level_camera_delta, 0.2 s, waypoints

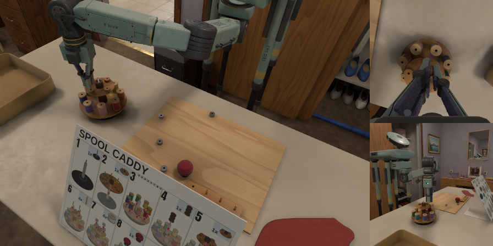R -301 555 686, 0 100 0, -99 0 12, 3. Base. Camera 709, 4 73 68, 100 -5 0

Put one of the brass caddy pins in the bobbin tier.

R500502500500500500497 B499500500
